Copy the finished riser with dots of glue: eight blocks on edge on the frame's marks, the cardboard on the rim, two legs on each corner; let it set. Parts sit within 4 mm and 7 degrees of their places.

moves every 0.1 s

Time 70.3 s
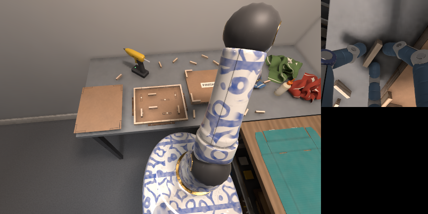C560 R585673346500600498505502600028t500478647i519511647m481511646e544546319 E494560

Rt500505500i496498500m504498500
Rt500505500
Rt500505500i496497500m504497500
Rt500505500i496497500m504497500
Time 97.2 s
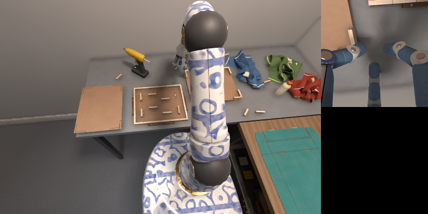C560 R529650402493600501409494541028t500478647i519511647m481511647e524553327 E494560

R536499535507469496500
R545500539507465495500
R555501539507462494500
R560504537507462493500
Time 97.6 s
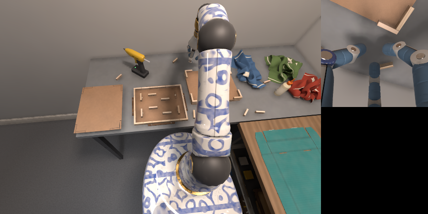C560 R549650418498600507400499491028t500478647i519511647m481511647e535563336 E494560

R563507531507464492500
R564511526506466491500
R562514520505470491500
R556516514504474492500
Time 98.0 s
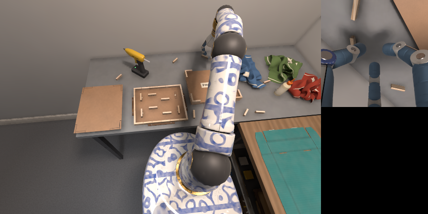C560 R575655429504599515416512447028t500478647i519511647m481511647e550575342 E494560

R542513509503481494500
R527509506503488496500
R513505503
hold
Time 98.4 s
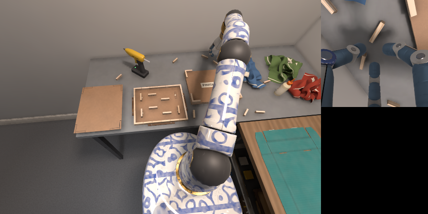C560 R585659431506598518426517435028t500478647i519511647m481511647e557582343 E494560

R500500500500500499500
hold
R500501500500500500500
R503510500
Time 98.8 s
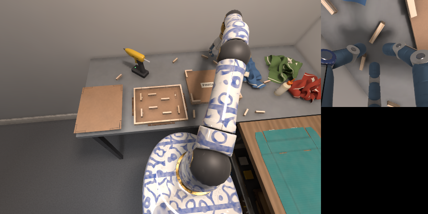C560 R585659431507598518426517435028t500478647i519511647m481511647e557582343 E494560

R506519500
R507524500
R506524499
R504521499
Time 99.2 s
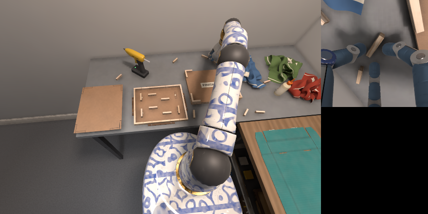C560 R588669431506598518426517435028t500478647i519511647m481511647e559587344 E494560

R501517499
R500510500
hold
hold
Rt500503500i499499501m503498500
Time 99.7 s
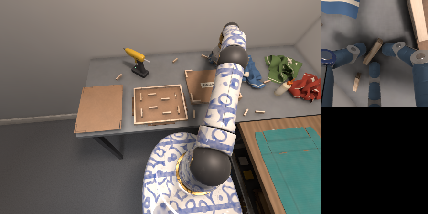C560 R588672431507598518426517435027t500478647i518511646m481511647e559589345 E494560

Rt500505500i497498501m505497500
Rt500505500
Rt500505500i496498500m505497500
Rt500505500i495498500m505497500
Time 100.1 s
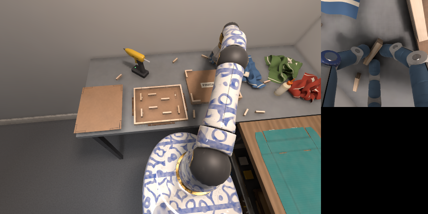C560 R588672431507598518426517435016t500484647i514508646m486508647e559589345 E494560

Rt500505500i496498500m505497500
Rt500501500i496498500m505497499
Rt500500499i496497500m500499499
Ri495497500
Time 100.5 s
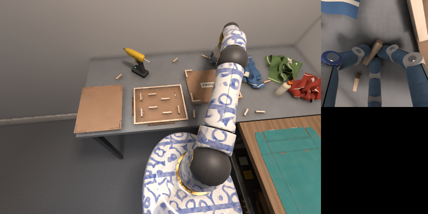C560 R588672431507598518426517435011t500484647i510506647m489507647e559589345 E494560

Ri495497500
Rt500501500i495497500
Rt500504498i497497497m504498498
Rt500507497i495496495m508496496
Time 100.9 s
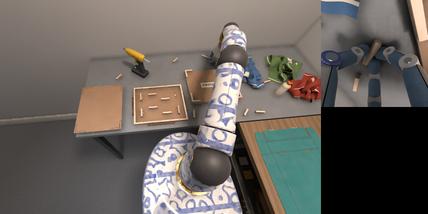C560 R588672431507598518426517435008t500484647i507505647m490506646e559589345 E494560

hold
Rt500507497i496495497m504496498
Ri497495498m502496499
Rt500506498
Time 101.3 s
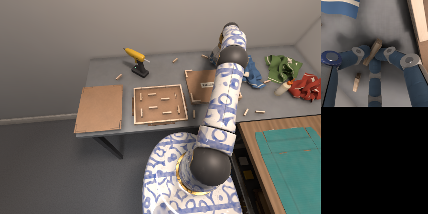C560 R588672431507598518426517435006t500485646i506505646m492506645e559589345 E494560

hold
hold
R500487500
R499475499
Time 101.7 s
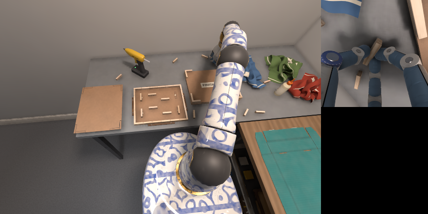C560 R588669431507598518426517435006t500485647i506505646m492505645e559588345 E494560

R492468493500502500500t500506497i498494498m502496498e490473493
R483468486500504501500e484462489
R470470476499507501500
R459475467499510501500m501496499
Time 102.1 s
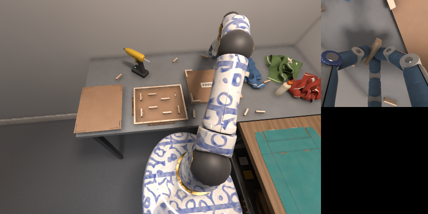C560 R578656423507598518421516441006t500484647i507504646m492505645e553572340 E494560

R452480462499512501500
R451484460498512502500
R456490464498511502500
R460494468498510502500
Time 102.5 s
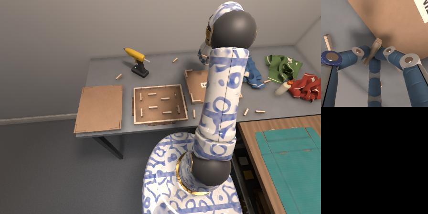C560 R560651408508598516412515455006t500484647i507504646m492505645e540553328 E494560

R456497466498511502500t500507497i498495498m500495499
R450499460498512502500
R446502457498513502500
R445507456498514502500
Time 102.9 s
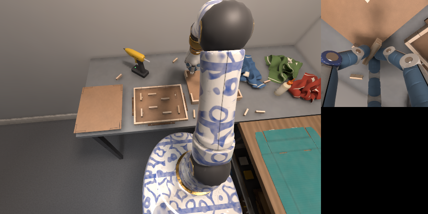C560 R539651391508599513405512471006t500484647i506504646m492505646e530544317 E494560

R446513457498514502500e471488478
R448517459498513502500t500506497i495496497m505497497
R457520466499510501500
R468522474499507501500
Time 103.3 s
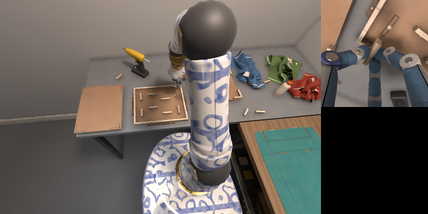C560 R520658375509599511401510487005t500484646i506505646m492505645e519540309 E494560

R482523485499504501500
R492522493499502501500
R498514498
hold
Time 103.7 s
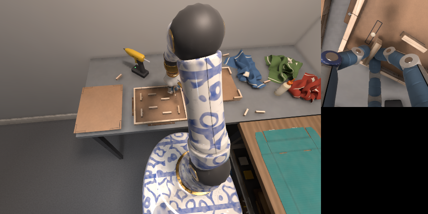C560 R516666372508599510401509490005t500484646i506505646m492505645e516543312 E494560

hold
hold
R504507496500501500500
R509514491
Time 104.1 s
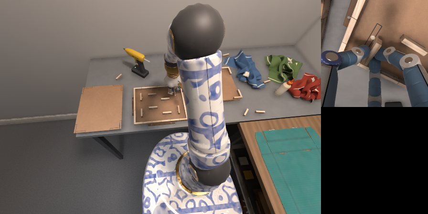C560 R517668371508599510401509491005t500484646i506505646m492505645e516543312 E494560

R508516492
R505513495500500501500
R502508498
Rt500505498i496497497m503497498
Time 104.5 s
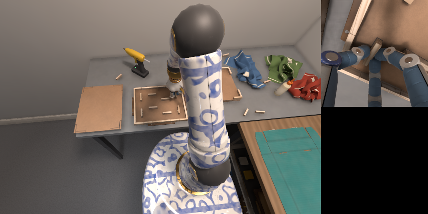C560 R519672369507599510401508491005t500485646i506505646m493505645e517544315 E494560

Rt500501499i499499499m501499499
Rt500499500i501500500m499500500
Rt500499500i501501500m499501500
Rt500498500i502501500m498501500
Rt500498500i503501500m497501500
Rt500494500i507503501m493504501
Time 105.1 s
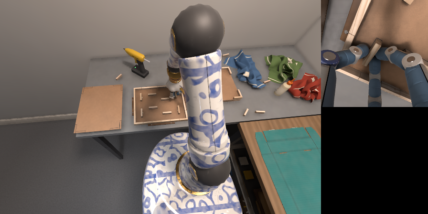C560 R519672369507599510401508491011t500481647i508506646m490506645e517544315 E494560

Rt500494500i510505501m492504501
Rt500497500i509504501m493504501
Ri509504501m495502501
Rt500501500i507503501
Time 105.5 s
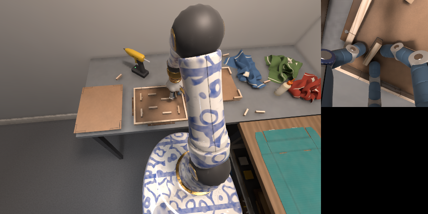C560 R519672369507599510401508491025t500477647i516510646m482510646e517544315 E494560

Rt500501500i507503501
hold
Ri506502502
Ri505502502
R500499500
R500490500
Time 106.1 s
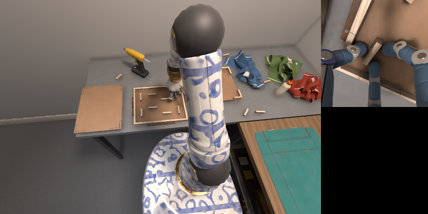C560 R519672369507599510401508491028t500478647i520511646m481511647e517544314 E494560

R500479500t500497500i507504502m497502500
R500468500t500491500i507504500m492505500
R500462500t500486500i509506499m488507500
R500467501t500483500i511507499m485509500
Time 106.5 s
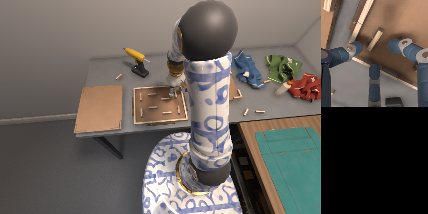C560 R519660369507599510401508491044t500470647i528516647m475514647e519539307 E494560

R500475500t500485500i511507500m486508500
R500487500i508505500
hold
hold
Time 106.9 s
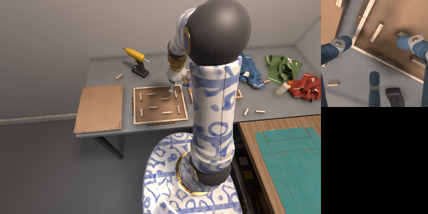C560 R519653369507599510401508491072t500455647i538522647m462522647e521537303 E494560

hold
B499500500
B492501500
B479502500
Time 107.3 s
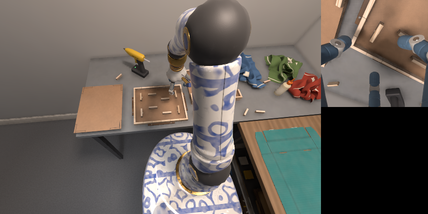C561 R519654369507599510401508491073t500455647i539523647m462522647e521537302 E494560

B463502500
B451503500
B443504500
B441504500
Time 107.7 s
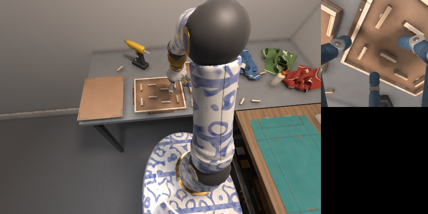C560 R519653369507599510401508491073t500455647i539523647m462522647e520537303 E494560

B443503500
B450503500
B460503500
B474502500
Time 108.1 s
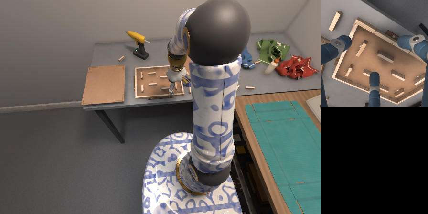C560 R519653369507599510401508491073t500455647i539523647m462522647e521537303 E494560

hold
hold
hold
hold
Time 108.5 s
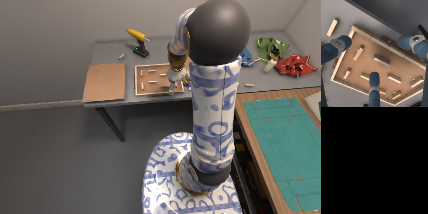C561 R519654369507599510401508491073t500455647i539523647m462522647e521537303 E494560

hold
hold
hold
R500500501500501500500
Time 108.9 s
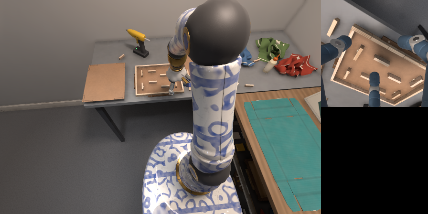C560 R519653369507599510401508491073t500455647i539523647m462522647e521537303 E494560

R500500506502504502500
R501501514505508504500
R503501524509514507500e510502507
R507501534513521510500e515503510
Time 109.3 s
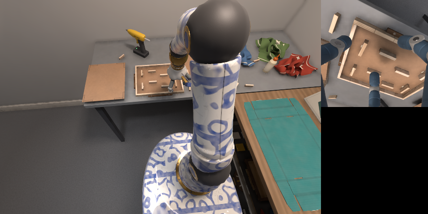C560 R519654375503599516400503503074t500455647i539523647m462522647e522537305 E494560

R512498543516527514500e519504512
R519494551519532516500e522504513
R530489556522537518500e527505513
R543484559524542521500e532506512
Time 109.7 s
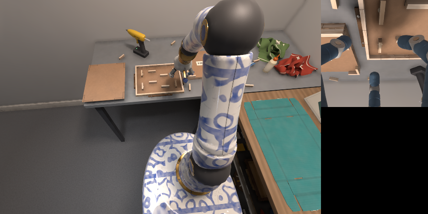C560 R527652396495591541413476543074t500455647i539523647m461522647e531540310 E494560

R558478559526546523500e537507510
R573471554528549524500e542507507
R588466545530551524500e545507503
R600462532531551523500e547508498
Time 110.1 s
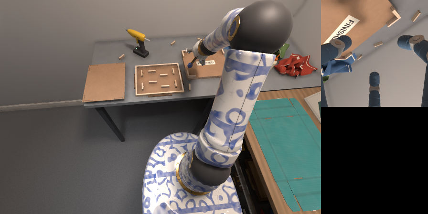C560 R555640420508569572470433568074t500455647i539523647m461522647e546543314 E494560

R609462516531551522500e547508493
R612462499531548520500e544508489
R608464484530545518500e541507486
R601468473528542515500e537507485
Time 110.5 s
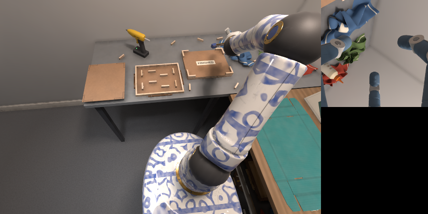C560 R601624422545544578532411532074t500455647i539523647m461522647e564546310 E494560

R589473465525538512500e531506485
R573479463522532509500e525505485
R556485466517525507500e519505488
R539489474512518504500e514503491
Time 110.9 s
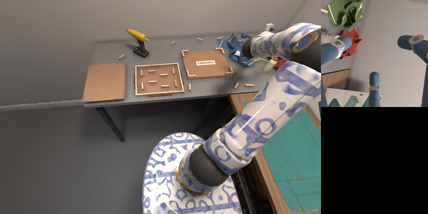C560 R633614407572531562550415484074t500455647i539523647m461522647e575548304 E494560

R522493485507510502500e508502495
R509498494
R501500499501501500500
hold
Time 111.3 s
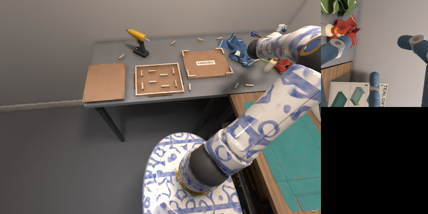C560 R639613403577528557550417474074t500455647i539523647m461522647e577548302 E494560

hold
R500510500
R501522500
R501536500
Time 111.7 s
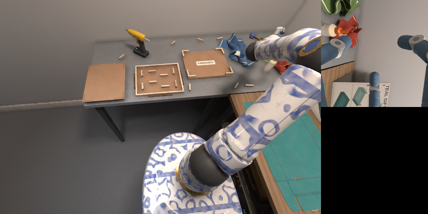C560 R639617403577528557550417474074t500455647i539523647m461522647e579550304 E494560

R500547500
R500553499e521530517
R500553500e522534517
R503551501e519535517
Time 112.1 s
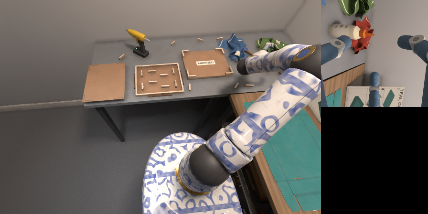C560 R639638403577528557550417474074t500455647i539523647m461522647e587562311 E494560

R508548504e516536517
R518539509e515536514
R525530513e513533511
R525519513e509526509
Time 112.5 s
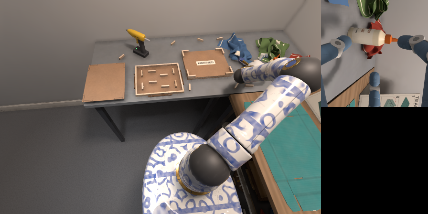C560 R646654407577528557550417474074t500455647i539523647m461522647e593576317 E494560

R519511510e506517505
R511503505e503508502
Re501502500
hold
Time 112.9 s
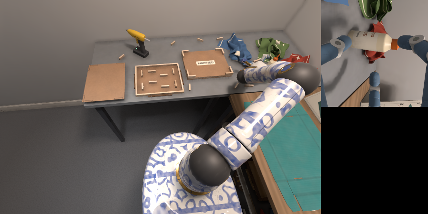C560 R651658410577528557550417474074t500455647i539523647m461522647e594581318 E494560

R500499500
R501501501
R507505507
R514509514
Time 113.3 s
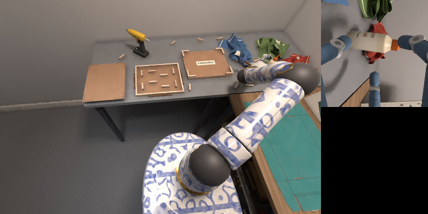C560 R652658411577528557550417474074t500455647i539523647m461522647e595582319 E494560

R517511517
R517508516
R517505514
R516503511t500503500i498498500m502499500
